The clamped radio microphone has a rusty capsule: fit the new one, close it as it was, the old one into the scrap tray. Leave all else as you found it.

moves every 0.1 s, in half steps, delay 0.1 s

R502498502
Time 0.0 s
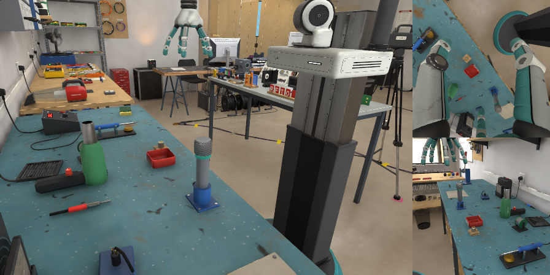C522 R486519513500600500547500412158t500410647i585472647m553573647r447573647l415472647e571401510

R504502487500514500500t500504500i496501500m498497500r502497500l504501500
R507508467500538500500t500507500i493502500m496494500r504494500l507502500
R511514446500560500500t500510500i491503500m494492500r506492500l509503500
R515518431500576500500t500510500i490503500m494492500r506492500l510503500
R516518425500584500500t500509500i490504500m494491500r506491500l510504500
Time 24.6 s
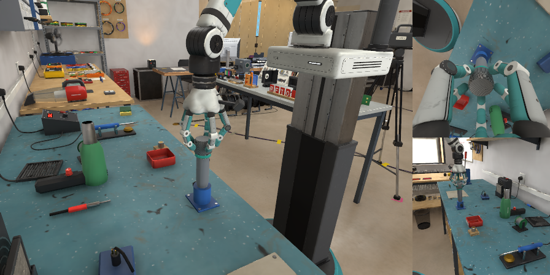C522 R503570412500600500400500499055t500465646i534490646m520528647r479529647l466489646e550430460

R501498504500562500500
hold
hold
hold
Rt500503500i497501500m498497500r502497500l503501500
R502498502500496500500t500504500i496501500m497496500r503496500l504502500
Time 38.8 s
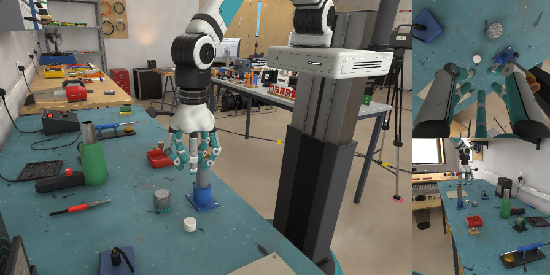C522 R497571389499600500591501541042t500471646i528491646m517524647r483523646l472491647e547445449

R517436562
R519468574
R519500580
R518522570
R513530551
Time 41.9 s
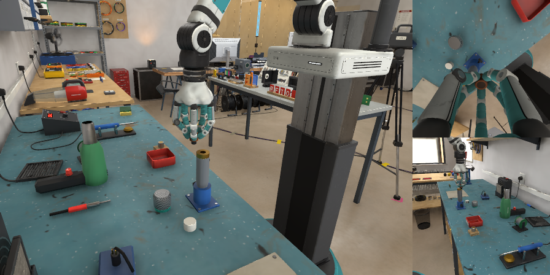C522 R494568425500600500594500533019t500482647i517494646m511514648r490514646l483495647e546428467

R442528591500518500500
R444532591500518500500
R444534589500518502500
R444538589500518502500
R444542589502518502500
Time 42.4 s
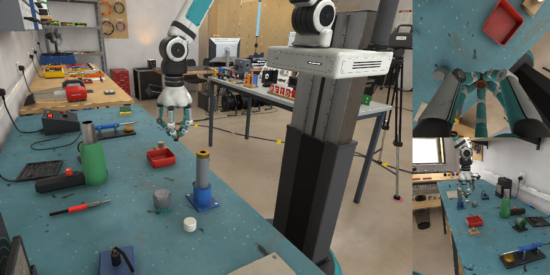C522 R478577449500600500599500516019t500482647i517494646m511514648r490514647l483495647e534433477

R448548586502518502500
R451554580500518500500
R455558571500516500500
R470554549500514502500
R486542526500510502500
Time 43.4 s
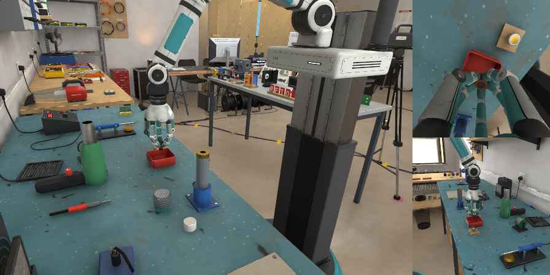C522 R462597474500600500600500496019t500482647i517494646m511514648r490514647l483495647e519451489

R500516502
R500530500i486505492m488486490r508486491l517505490
R500538500
R500538500
R500530502
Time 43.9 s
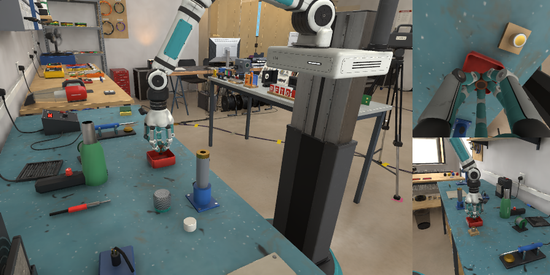C522 R462603474500600500600500496019t500482647i517495646m510514648r489514647l483494647e517456488

R502522502
R502514502
R502508500
hold
R502500502
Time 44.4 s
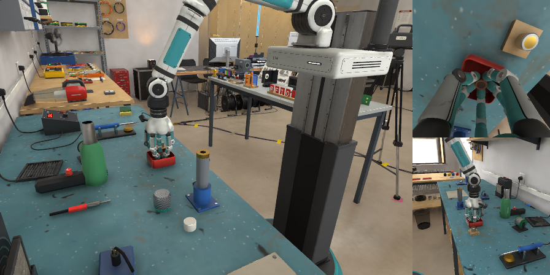C522 R461609474500600500600500496019t500482647i517495646m510514648r489514646l483494647e516461488

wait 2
Rt500506497i493502496m494493496r504493496l509503496
R502498502t500499500i499500500m500499500r500499500l501500500
Ri501500500m500501500r500501500l499500500
R502498502m500501500r500501500
Rt500500499i501500499m500501499r500501499l499500499
Rt500499499m501501499r499501499
Rt500495499i505498499m503504499r497504499l495498499
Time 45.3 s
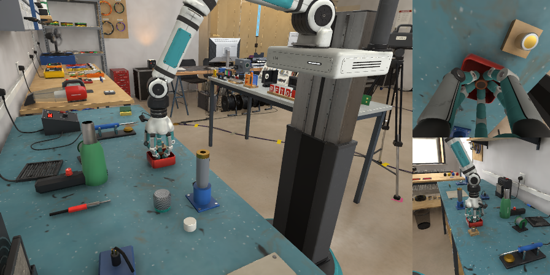C522 R461609474500600500600500496023t500480647i519494646m512516648r488516647l481494647e516461488

Rt500495500i505498500m503505499r497504500
R502498500t500497501i504499501m502503500r498503501l497499500
Ri501500501m501501500r500501501
Rt500501500
hold
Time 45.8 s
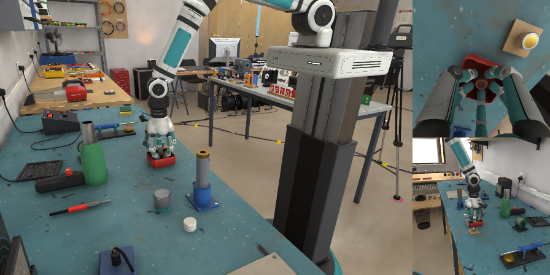C522 R462609474500600500600500496032t500476647i523493647m514519647r486520647l477492647e516461488

hold
R502480502t500497500i502499500m501502500r498502500l497499500
R500464502t500494500i505498500m503504500r496504500l495498500
R498460512500502500500
R498468529500506500500m502503500r498503500
R492472556500510500500
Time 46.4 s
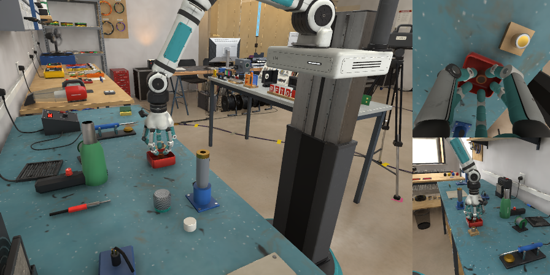C522 R461603475500600500600500495040t500472647i526491646m516522647r483522647l474491647e517456489

R489478578500514500500l499500500
R487490591500514500500
R488500587500514500500
R491510566500512500500
R495514539500508500500
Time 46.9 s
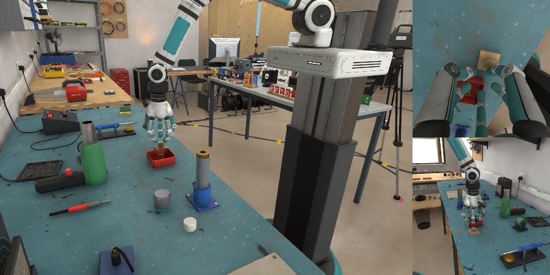C522 R458599494500600500599500483042t500471647i528491647m517523647r483524647l472491647e516453500

R498510516
R501502506
hold
hold
R500510502t500502500i498501500m498498500r501498500l502501500
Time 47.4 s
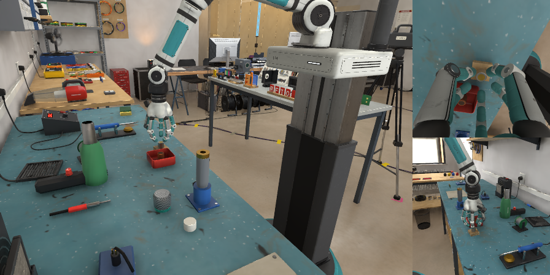C522 R457602499500600500598500480042t500471647i528491647m517523647r483524647l472491647e515455503

R501522504t500505500i495502500m496495500r503495500l505502500
R503528504t500505500
R502524502t500505500i495502500m497495500r504495500l505502500
R502518502t500505500i495502500m496495500r504495500l505502500
R500510500t500505500i495501500m496495500r504495500l505502500
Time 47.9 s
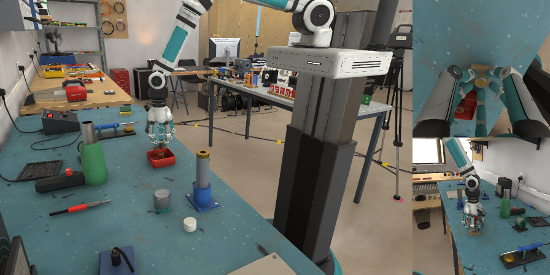C522 R457607500500600500598500480032t500476647i523493647m514519647r486519647l476492647e513460504

Rt500505500i495501500m496495500r504495500l506502500
Rt500505500i495501500m496495500r504495500l506502500
Rt500501500i495502500m499499499r501499499l506502500
Rt500502499i498501499m498496498r503496498l503501498
R502500502t500506497i493502496m494491495r506491495l509502495
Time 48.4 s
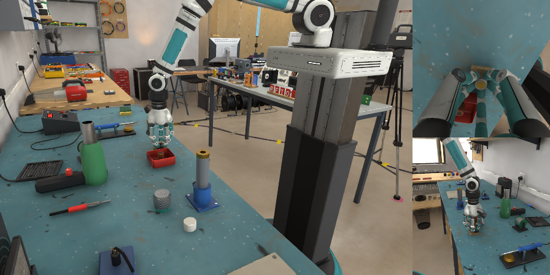C522 R457609500500600500598500480022t500481648i518494648m511515648r489515649l482494648e513461504

Rt500510495i488504493m490487492r509487492l514504492
R502496502t500513493i484505490m488485489r511484489l517505490
R502478500i485505491m489486490r511485490
R505456495l516506490
R513436478t500512494
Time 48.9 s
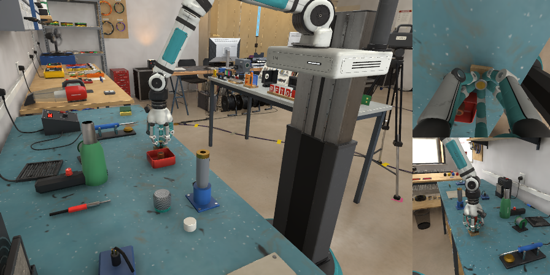C522 R457607500500600500598500480019t500482647i517494646m510513647r490514647l483494647e514460504

R524428458l516506491
R533430437
R542438423
R545446415
R546452413
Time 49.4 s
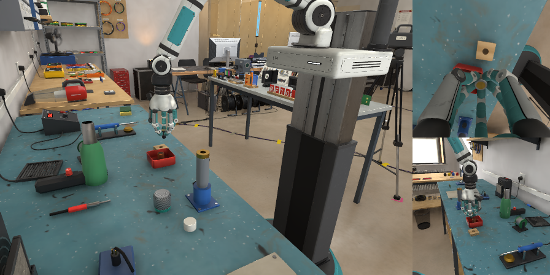C522 R464590487499600500598501480019t500482647i517494646m510513647r490514647l483494647e521443496

R548456412
R548458412
R548460410
R548464410
R550466410
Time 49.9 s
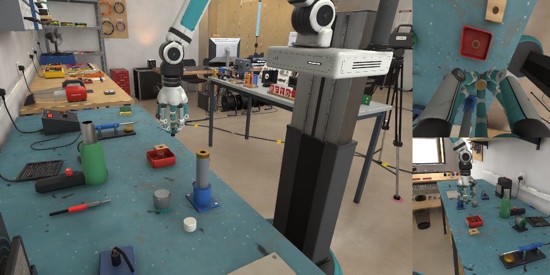C522 R476579463499600500598501480019t500482647i517494646m510513647r490514647l483494647e532433484

R550468408
R550470408
R550472408
R548474408
R550476408
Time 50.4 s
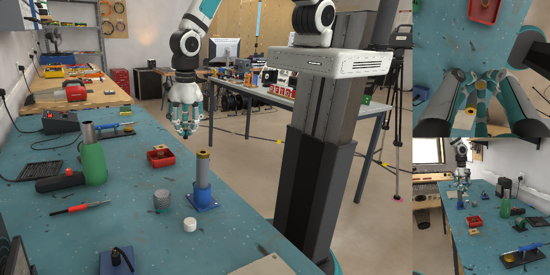C522 R490571437499600500598501480019t500482647i517494646m510514647r490514647l483494647e542427472

R548482410
R545488417
R536498438
R523506460
R510506484
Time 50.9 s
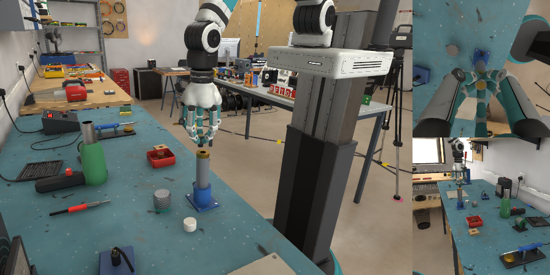C522 R502567414499600500598501480019t500482647i517494646m510514647r490514647l483494647e550428462

R504500497
hold
hold
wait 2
R499498504
hold
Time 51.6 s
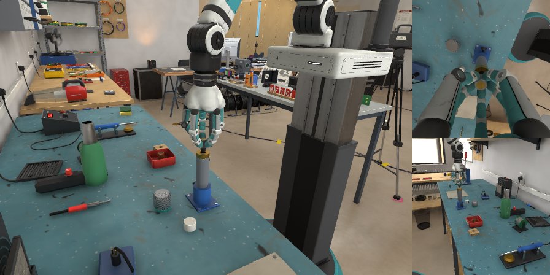C522 R503568412500600500598500480019t500482647i517494646m510514647r490514647l483494647e550429460

hold
hold
R501500504
R501502506
R503504504
R503504504
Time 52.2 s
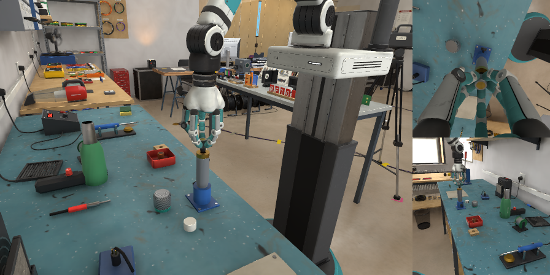C522 R503569412500600500598500480019t500482647i517494646m510513647r490514647l483494647e550429460

R500506502
R501508504
R501512504
R500516502
R500518502m488487491r509486491
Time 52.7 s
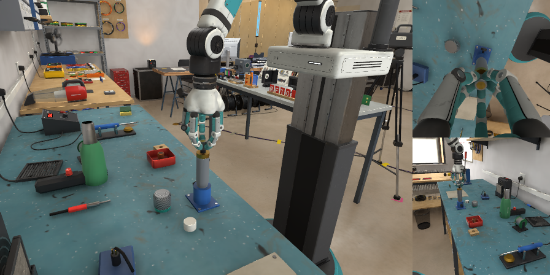C522 R503570412500600500598500480019t500482647i517494646m510513647r490514647l483494647e549430460

R502522502m489486490r510486490l516505491
hold
hold
hold
Rt500509496i489504494m491489493r508489493l512504494
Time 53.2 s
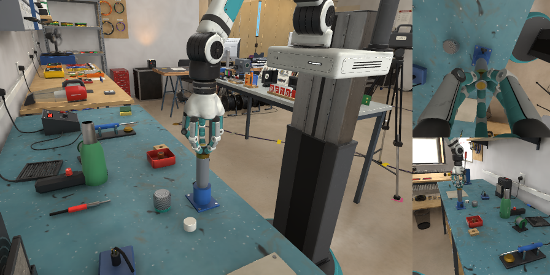C522 R503573412500600500598500480019t500482647i517494646m510513647r490514647l483494647e549432459

R500498502t500503499i496501498m497496498r503496498l504501498
Rt500499500i501500500m500501500r500501500l499500500
hold
Rm500501500r499500500
Rt500499500i500500499r499500500l499500500
Rt500497499i502499499m501502499r498502499l497499499
R501494504t500493500i507498500m505506499r495507499l493498500
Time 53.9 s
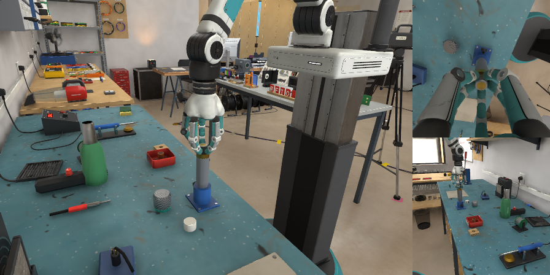C522 R503573412500600500598500480023t500480647i519494647m512516648r489516648l482494647e549432459

R501480504t500491500i511497500m507510499r494509499l491497500
R500464502t500489500i512496500m507510499r493510500l489497500
R499456494t500493500i508498500m505507500l492497500
R495456480i504499501m502504500
R490458459
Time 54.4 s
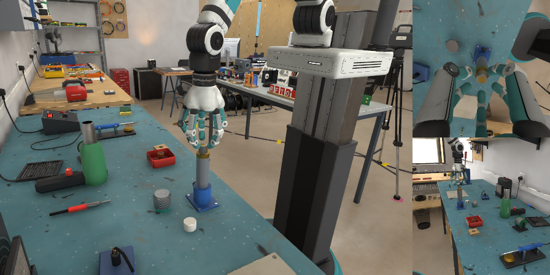C522 R503567411500600500598500480047t500468647i531490646m519525646r482525647l471491646e551429460

R485462439r499500500
R484482432
R485508434
R486540441
R487564451
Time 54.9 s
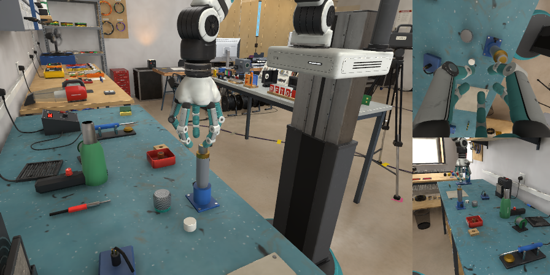C522 R499561396500600500598500480050t500467647i532490647m519527647r480527647l469490647e551434455

R491584463
R494594473
R497598482
R499598490
R497596496
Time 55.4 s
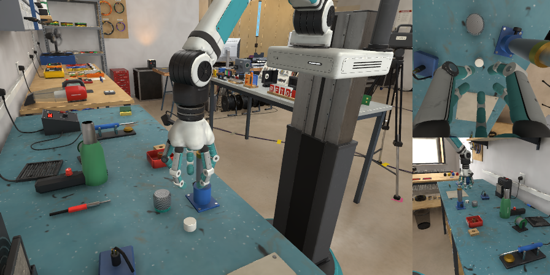C522 R496584385500600501598500480050t500467647i532490647m519527647r480527647l468490647e545454445

R500590500
R500570502
R500548502
R500522502
hold
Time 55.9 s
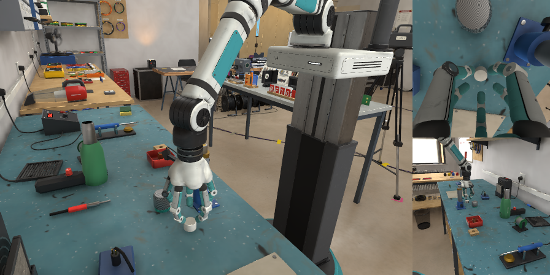C522 R496606384500600500598500480050t500467647i532490647m519527647r480527647l468490647e543472441

hold
hold
R500510502t500503500i497501500m499499500r501498500l502501500
R500522502t500506500i494502500m497496500r503496500l505502500
R501526504
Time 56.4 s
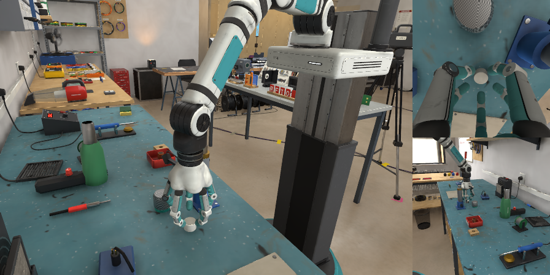C522 R496608384500600500598500480048t500468647i531490647m519527647r481526647l469490647e542473441

R501524504t500506500i494502500m497496500r503496500l505502500
R500516502t500506500i494502500m497496500r504496500l505502500
R502510502t500506500i494502500m497496500r503496500l505502500
Rt500506500i494502500m497496500r503496500l505501500
Rt500506500i494502500m497496500r503495500l505501500
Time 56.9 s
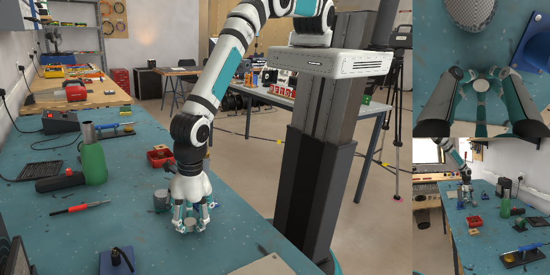C522 R496614384500600500598500480032t500478647i522493647m515521647r485520647l476493647e542479440

Rt500504500i494502500m497496500r502497500l505501500
R501498504t500503499i497501499m499498499r502497499l502501499
R501496504t500506496i492502495m496494496r505493495l506502496
R501478504t500509495i488504493m494490494r508489493l511504494
R501456504t500510494i486504492m492489493r509488492l513504493
R501430504t500509495i487504493l512504494
